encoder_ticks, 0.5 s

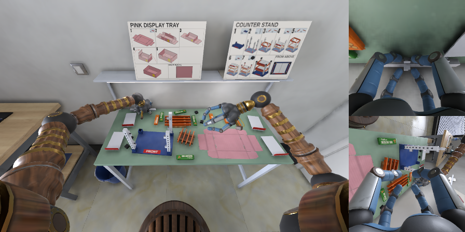R joints 74 57 -77 117 105 -82 -5, 568 -198 238, 0 78 -62, 71 44 55, 46, tips 0 -33 179, 33 0 179, 0 33 179, -33 0 179. L joints 41 76 -102 79 52 -54 9, 913 259 29, 53 1 -85, -61 70 -37, 43, tips 0 30 179, 31 0 179, 0 -32 179, -32 0 179. Torso joints 319. Base. Head 0 46. Camera 118 -1 765, 69 0 -72, 0 -100 0
2894,2699,1171,3379,3248,1113,1989,46,0,-33,179,33,0,179,0,33,179,-33,0,179,2510,2913,888,2951,2635,1430,2152,43,0,30,179,31,0,179,0,-32,179,-32,0,179,319,0,0,2048,2048,2569

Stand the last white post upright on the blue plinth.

2893,2699,1171,3379,3248,1113,1989,47,0,-33,179,33,1,179,0,34,179,-33,0,178,2510,2912,887,2951,2633,1431,2153,18,0,23,179,22,0,179,0,-23,179,-25,0,179,319,0,0,2048,2048,2569
